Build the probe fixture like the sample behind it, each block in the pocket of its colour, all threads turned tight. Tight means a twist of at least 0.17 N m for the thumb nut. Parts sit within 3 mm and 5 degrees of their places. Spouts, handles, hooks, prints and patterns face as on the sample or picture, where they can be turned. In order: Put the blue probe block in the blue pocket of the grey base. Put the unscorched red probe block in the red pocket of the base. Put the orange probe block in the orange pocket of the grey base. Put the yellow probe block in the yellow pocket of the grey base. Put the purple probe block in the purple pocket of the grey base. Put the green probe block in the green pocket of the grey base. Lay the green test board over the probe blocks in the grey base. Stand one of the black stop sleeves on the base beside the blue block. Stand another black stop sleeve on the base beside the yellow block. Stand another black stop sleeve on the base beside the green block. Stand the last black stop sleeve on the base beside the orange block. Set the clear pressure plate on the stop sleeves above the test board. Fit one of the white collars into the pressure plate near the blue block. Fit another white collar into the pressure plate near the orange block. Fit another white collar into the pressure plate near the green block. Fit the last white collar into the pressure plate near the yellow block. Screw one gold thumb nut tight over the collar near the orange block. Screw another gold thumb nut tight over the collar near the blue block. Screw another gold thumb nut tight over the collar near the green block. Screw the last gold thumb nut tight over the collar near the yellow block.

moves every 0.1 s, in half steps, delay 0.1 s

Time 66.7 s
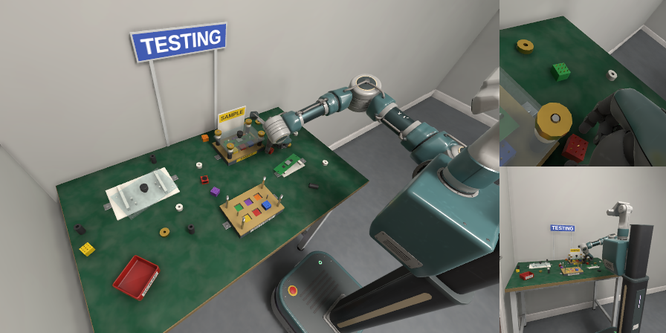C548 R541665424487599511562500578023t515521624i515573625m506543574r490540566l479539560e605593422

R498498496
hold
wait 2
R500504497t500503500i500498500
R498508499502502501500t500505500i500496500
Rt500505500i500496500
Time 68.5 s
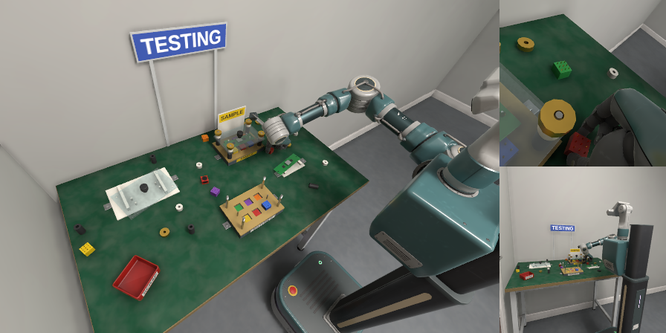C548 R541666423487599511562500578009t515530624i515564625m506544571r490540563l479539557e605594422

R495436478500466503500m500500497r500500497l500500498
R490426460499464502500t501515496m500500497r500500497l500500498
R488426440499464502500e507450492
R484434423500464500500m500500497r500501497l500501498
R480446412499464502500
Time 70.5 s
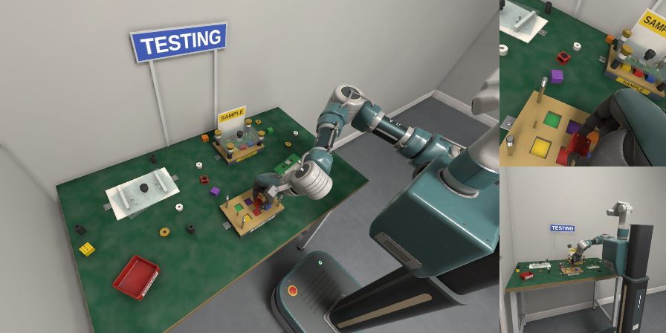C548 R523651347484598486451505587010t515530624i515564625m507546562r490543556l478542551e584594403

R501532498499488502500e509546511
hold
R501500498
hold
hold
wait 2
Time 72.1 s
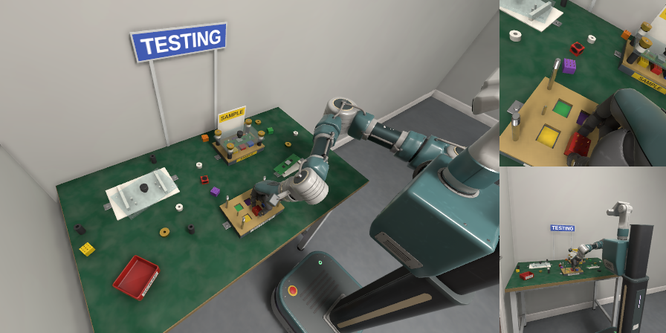C548 R523660346485597483443506582010t515530624i515564625m507546562r490543556l478542551e585607405

R502502501e503506503
R502502501504500501500
R500502500506500500500
R501504498508500499500e494504492
R500504497510500498500e490512487
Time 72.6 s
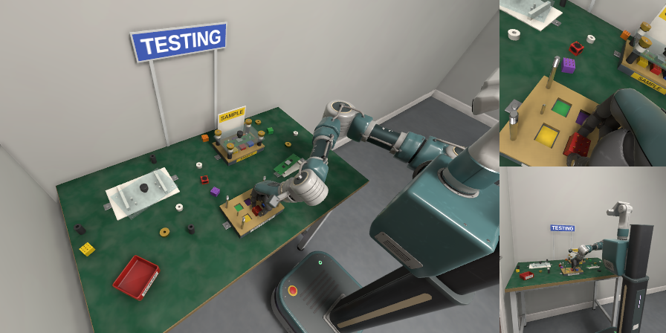C548 R523661347485598484443505582010t515530624i515563625m507546562r490543556l478542551e585609405

R500504497508500499500e493518489
R500504497506500500500e495518490
Re500516497
hold
hold
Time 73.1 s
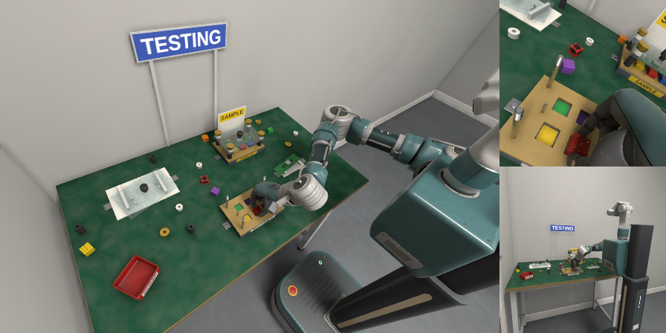C548 R523661346486599490443500582010t515530624i515563625m507546562r490543556l478542551e584612403

Rt502512497i502490497
R501502498501498498500t500504499i500497499
Rt500499500i500501500
Rt500498500i500501500
Rt500498500i500502500
Rt500498500i500502500
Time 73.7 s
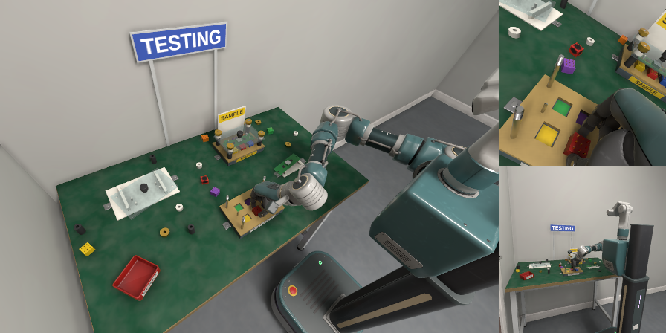C548 R523661346487599490442501582012t515528624i515565625m507546562r490543556l478542551e584612403

R500500497t500493500i500505500m500499502r500499501l500499501
R501494496t499492500i500505500m500498506r500500503
R501472496t499492500i500504500m500498507r500499504l501498505
R503444497t500497500m500499507r500497504l501499503e499466504
R501428498t500501500i500501500m500500506r500498506l501499506e497438503
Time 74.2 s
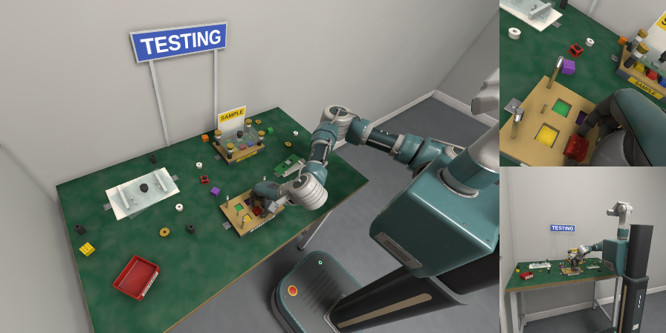C548 R523659346487599490442501582022t515521624i515571625m507543568r490542559l478541553e584611403

R501426498r500500504
R501428498r500501503l500499504e506396502
R503434497r500500502e508388497
R501452498e508420497
hold
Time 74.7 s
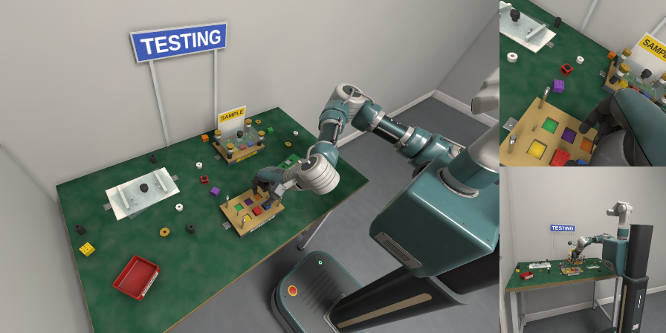C548 R523643346487599490442500582022t515521624i515572625m507543574r490541564l478539559e584590403

hold
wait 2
Rm500500501
hold
R503500497
hold
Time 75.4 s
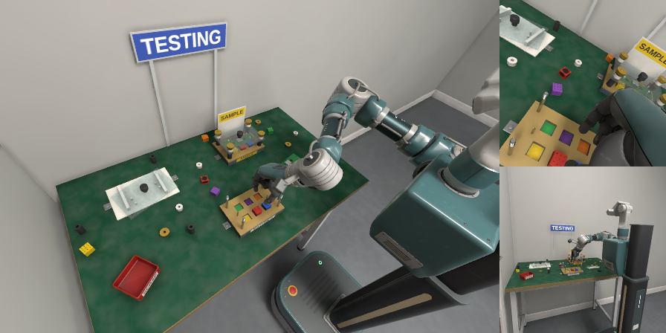C548 R523639346487599490442501582021t515521624i515572625m507543574r490540566l478539559e584587402

hold
hold
B500501501
B504508510
B509520527
B515535547
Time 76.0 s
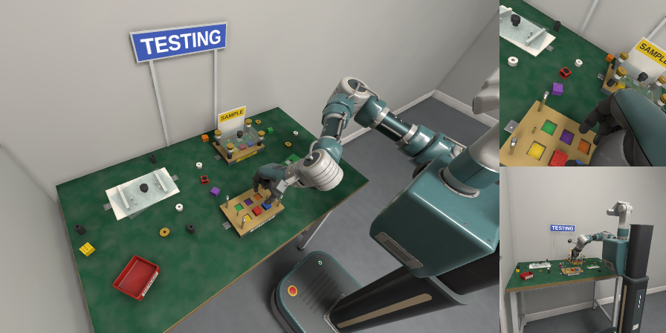C548 R523639345487599490442501581021t515521624i515572625m507543574r490540566l478539559e583587402

B519546561
B521550566
B519547562
B515537550
B509524532
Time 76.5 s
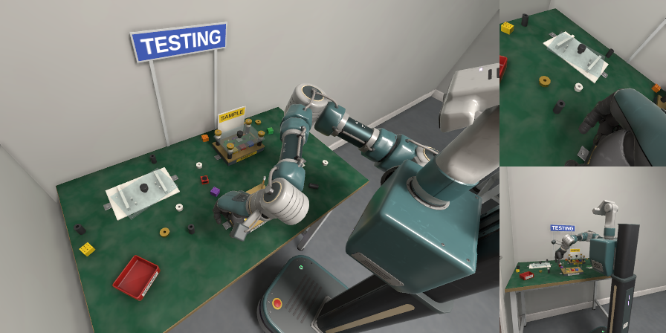C548 R495640317490599488427501568021t515521624i515572625m507543574r490540566l478539559e545587384

hold
hold
hold
hold
hold
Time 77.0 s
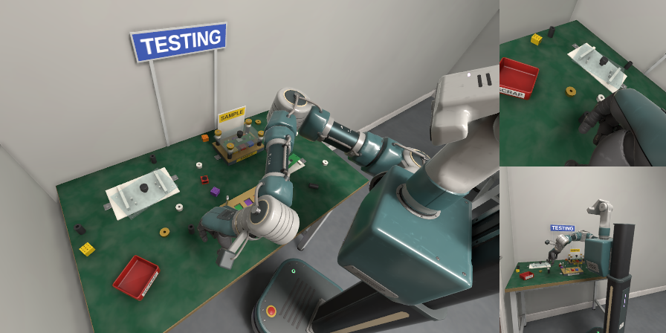C548 R491639308490599487423500564021t515521624i515572625m507543574r490540566l478539559e535587378

hold
hold
hold
hold
E488512
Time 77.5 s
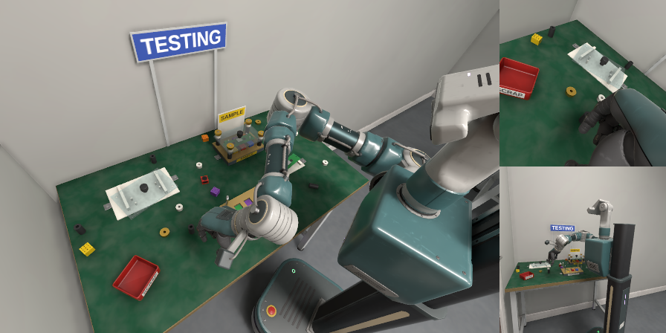C548 R490639308490599487423501564021t515521624i515572625m507543574r490540566l478539559e535587378

E464536
E438563
E425576
E436565
hold
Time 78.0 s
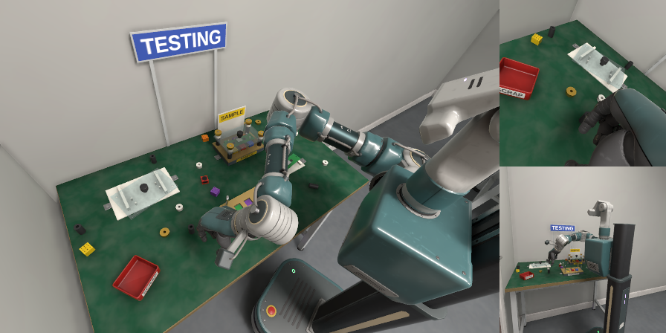C548 R490639308490599487423501564021t515521624i515572625m507543574r490540566l478539559e535587378

hold
hold
hold
hold
hold
hold
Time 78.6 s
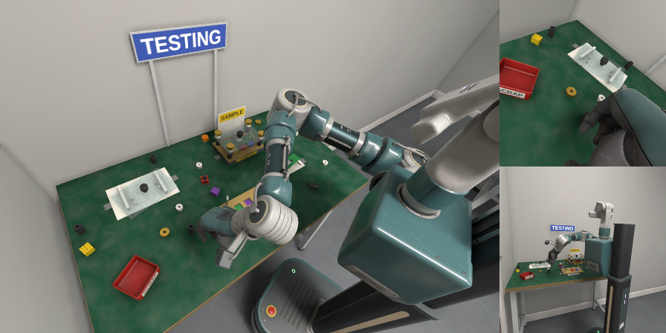C548 R490639308490599487423501564021t515521624i515572625m507543574r490540566l478539559e535587378

R496488519502488497500t500499500i500501500
R489476542505474496500
R483476572506468495500
R479486592506468495500
R475496604506468495500
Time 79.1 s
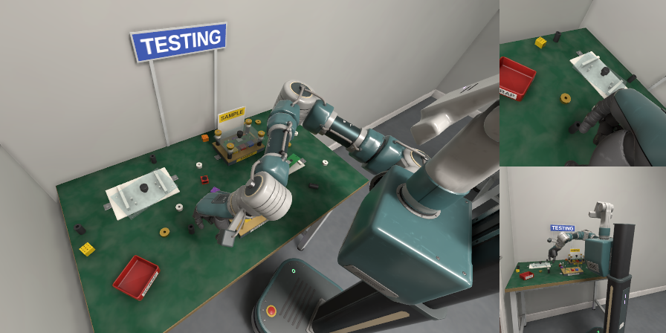C548 R488636315494599489415501553023t515521624i515573625m507543574r490540566l478539559e539586386

R474502608506466495500e566510586
R474506608508466496500
R474510608507468498500
R473514607508468499500
R473514607510468497500
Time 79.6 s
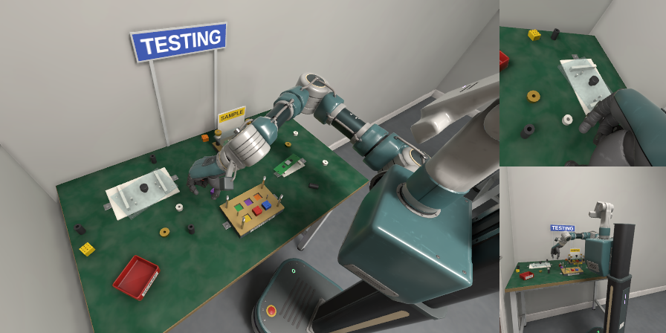C548 R482637343501600493404503527023t515521624i515573625m507543574r490540566l478539559e555589406

R474512605510468497500
R474512605508468499500e545516533
R474510608508466499500
R474512608510466500500
R474512605510468500500
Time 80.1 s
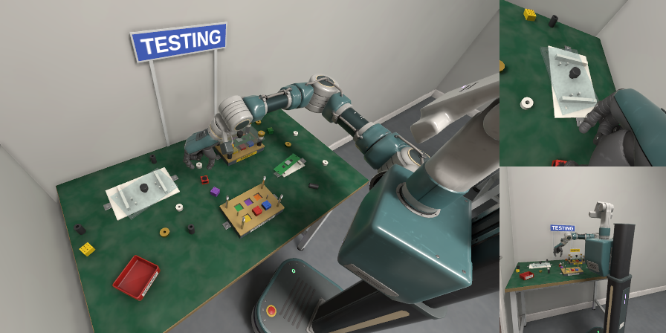C548 R475640373505600502400505496023t515521624i515573625m507543574r490540566l478539559e567594416

R474512605510468500500
R474512605510468500500
R476514606510466503500
R477518605510466503500
R477520605510466503500
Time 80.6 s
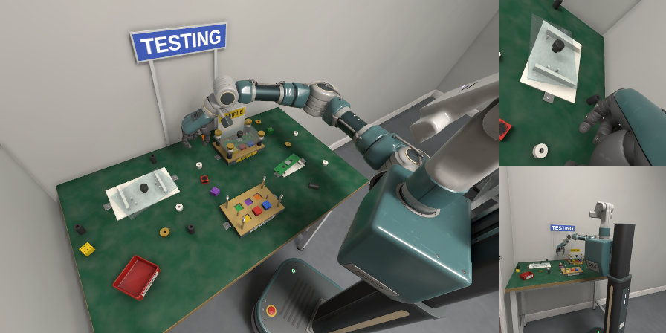C548 R469644398503600509404506472023t515521624i515573625m507543574r490540566l478539559e570600418

R478526596510468503500
R481530586510468503500
R486534562510468503500
R491532538509468504500
R498522516
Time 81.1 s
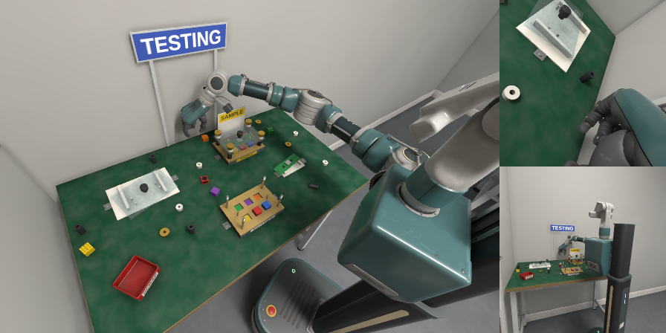C548 R463651423497599517417507444023t515521624i515573625m507543574r490540566l478539559e563606414

R499506504503492502500
R501498498
hold
hold
R510498507
R517498518498502499500e504494505
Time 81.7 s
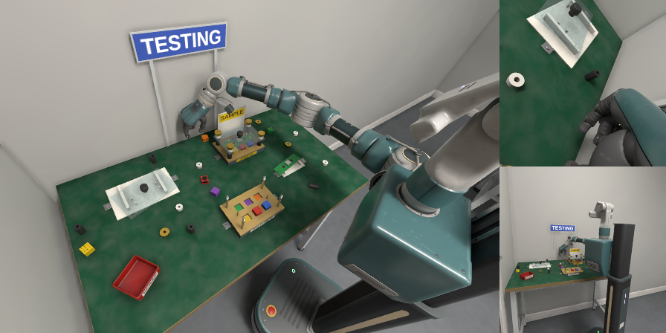C548 R463653424494598518421507439023t515521624i515573625m507543574r490540566l478539559e561608413

R524500525
R524502525498502499500
R525508524498502499500
R523514522498504499500
R520522517
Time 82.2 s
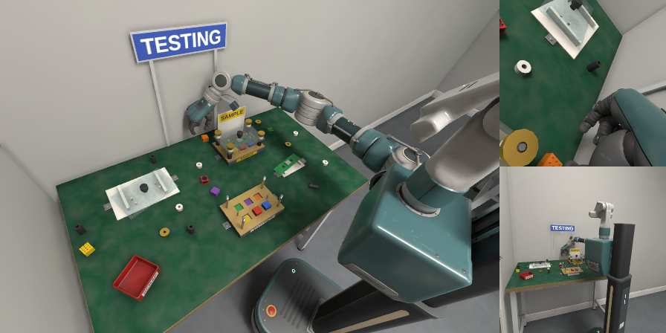C548 R468654430495598517420506440023t515521624i515573625m507543574r490540566l478539559e565607415

R515526514497502500500
R511530508497502500500
R508534506
R504532501498502499500
R503526500
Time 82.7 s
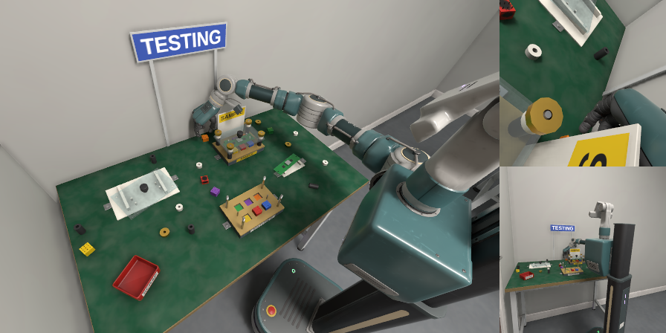C548 R471660434496599515419505442023t515521624i515573625m507543574r490540566l478539559e568612416

R501516496
hold
hold
R502498497
hold
R501502498t500505500i500496500
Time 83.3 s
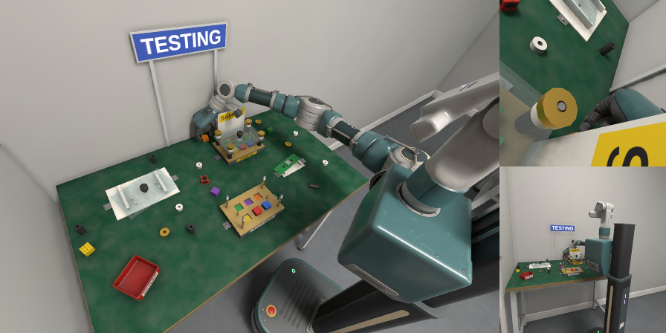C548 R471665434496599514419505442023t515521624i515573625m507543574r490540566l478539559e567614416

R500506497502500501500
R501508496502502501500i500496500
R502506497t500504500i500496500
Ri500496500
Rt500503500i500496500
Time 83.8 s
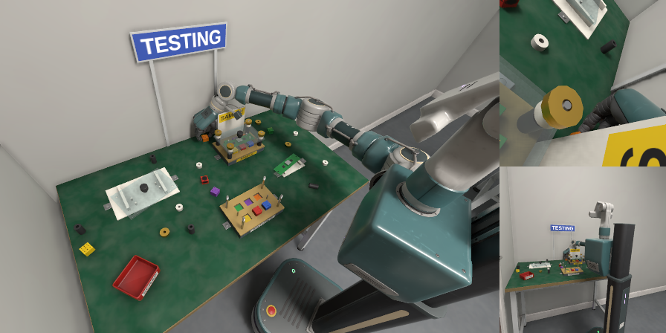C548 R471667434496599515418505443015t515526624i515568625m507543574r490540566l478539559e568614416

Rt500504500i500496500
Ri500496500
Rt500503499i500497499
Rt501508497i501491497m500500497r500500498l501501498
Rt501514495i502486495r500500497
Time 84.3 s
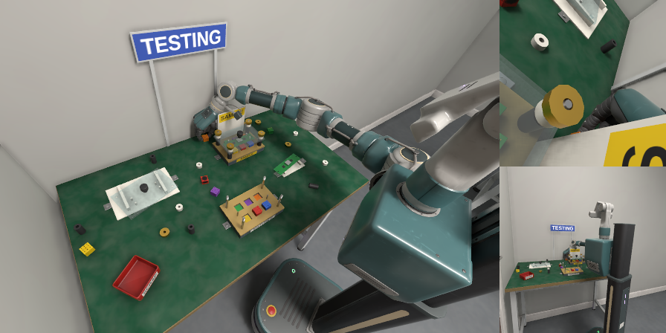C548 R471667434496599515418505443011t515528624i515565625m507543574r490540565l478539559e568614416

Rt501515496m500500497l501501497
Ri502487496m500500497r500500497
Rm500500497r500500497l500500498
Rm500500497l500500498
Rm500500497r500500497l500500498
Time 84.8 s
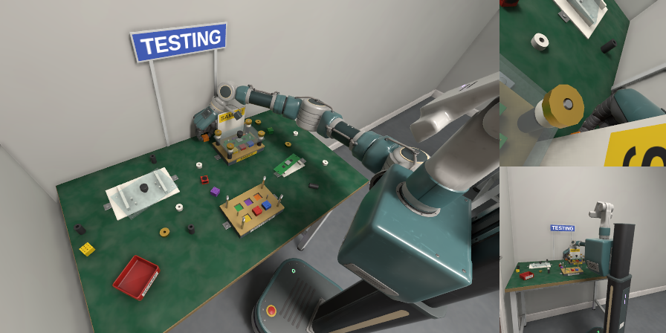C548 R471667434496599515418505443009t515530624i515564625m507544569r490540561l479540555e568614416

hold
Rm500500497r500501497l500501498
R501488496500498500500
R501470496m500500497l500501498
R500444497498496499500m500501498r499501499l500501498
R501422498e488458499
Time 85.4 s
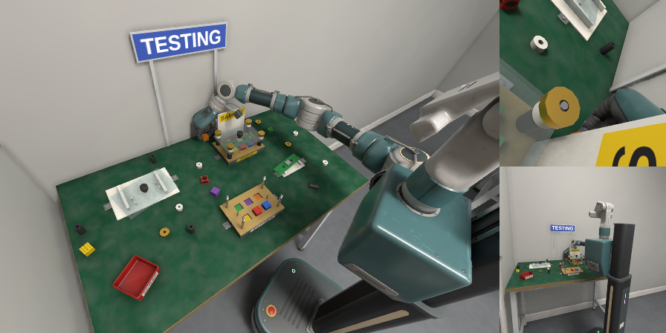C548 R471665434496599515418505442009t515530624i515564625m507544565r490541557l478541552e568614416

R502404494500496497500e490446497
R505392486t502514496m500501499r500501499e497444500
R507390473501496498500e502448501
R511396461e506452505
R517414443498496499500
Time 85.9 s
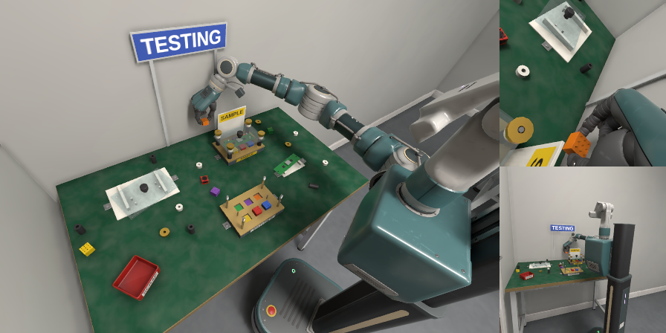C548 R472641432497599514420506440010t515530624i515564625m507545563r490543556l478542551e568601417

R526444425500496497500
R532470409500496497500
R538490399500496497500
R543502395498496499500
R548506396498496499500e540502517
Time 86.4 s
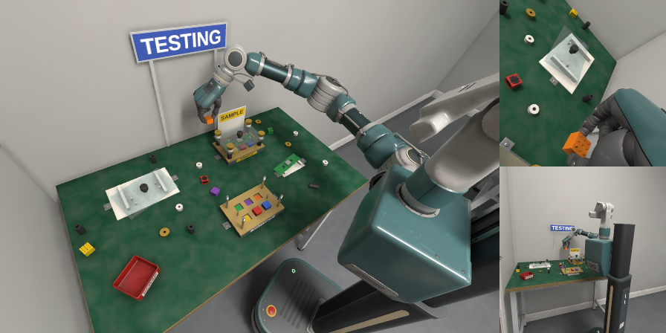C548 R477628416498599514422507438010t515530624i515564625m507545562r490543556l478542551e575596421

R552504399e536494515
R558504401498496499500
R565504406
R571506411498496496500
R575506416498496496500
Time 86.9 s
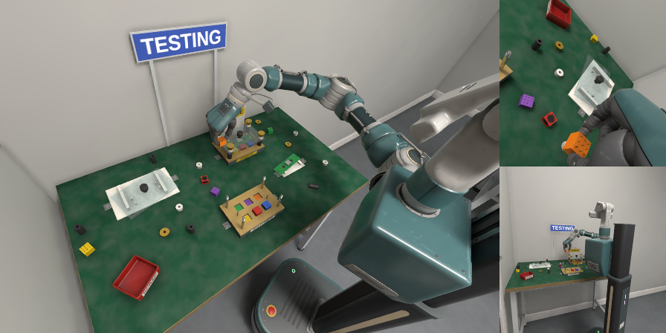C548 R492630389498599514424507435010t515530624i515564625m507545562r490543556l478542551e585596425

R578512419e537498510
R581522425498496499500e540500510
R581534431
R577550440500496497500
R569566447500496497500
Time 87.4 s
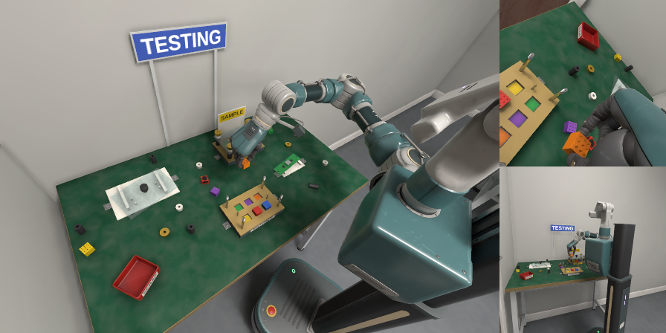C548 R512634370499599513426508433010t515530624i515564625m507545562r490543556l478542551e595597427

R558578456500496497500
R542586467500496497500
R526578479500496497500e513532502
R513564490498496499500
R504540495
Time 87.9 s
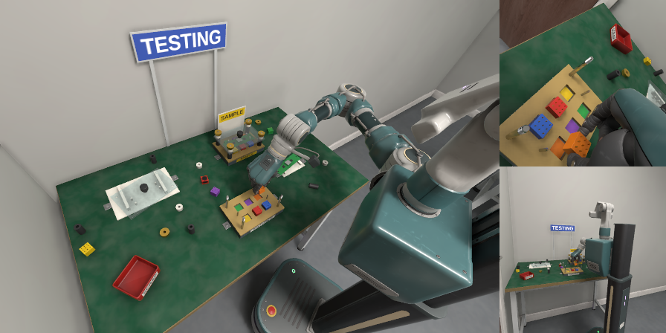C548 R525653360501599513429509430010t515530624i515564625m507545562r490543556l478542551e600605428

R502520497500498500500
hold
hold
hold
R494502501500506500500
R490506503499510502500
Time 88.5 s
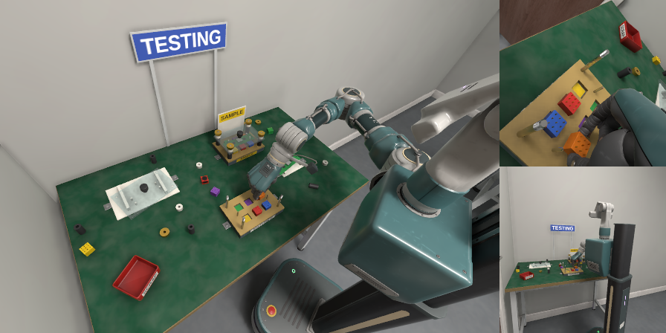C548 R526659360501599512430509429010t515530624i515564625m507545562r490543556l478542551e600607428

R494508501
R498508499
R498504499
R497502498502500501500
R497502498502500504500
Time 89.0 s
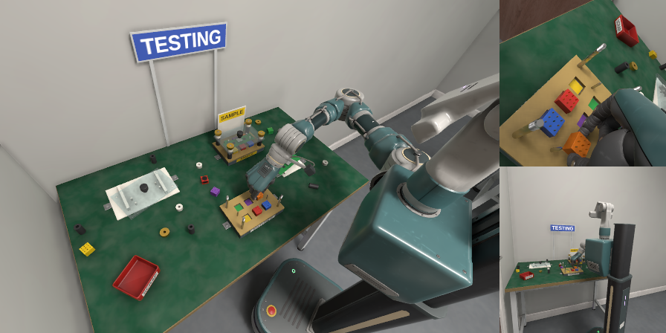C548 R525660361501599512427508432010t515530624i515564625m507545562r490543556l478542551e600609428

R500502497501500506500
R502502497501500508500
R502504497501500508500
R502506497502500507500
R504506498502500504500
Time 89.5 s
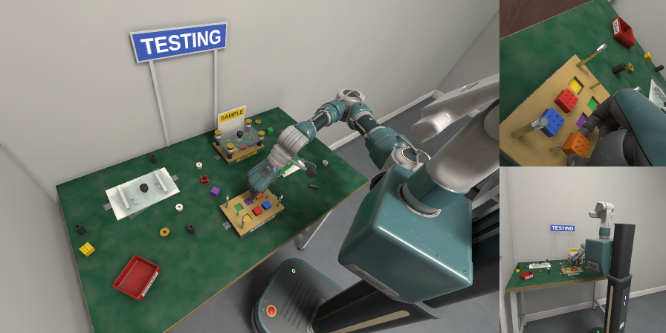C548 R524661361495599513426505432010t515529624i515563625m507545562r490543556l478542551e602610428

hold
R502506497500500500500
hold
hold
R502502497501498498500
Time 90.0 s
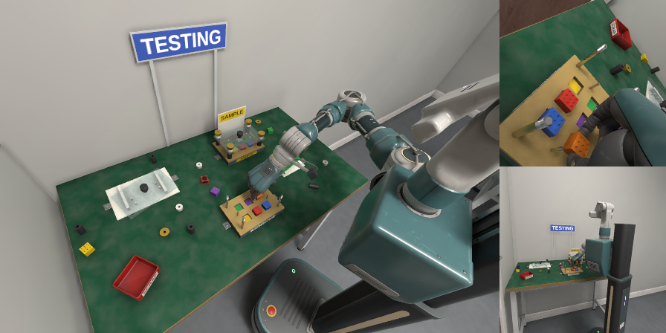C548 R524661361493599513426503433010t515529624i515563625m507545562r490543556l478542551e603610428

R501500498501496498500
hold
R500500500
R500502500
R500504500
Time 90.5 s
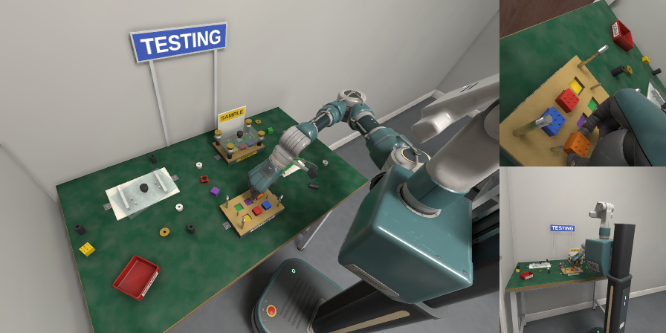C548 R525661361493599513427504431010t515530624i515564625m507545562r490543556l478542551e603610428

R501506498
hold
hold
Rt500511497i501490497
R501504498501498498500t500504499i500497499
Rt500499500i500501500
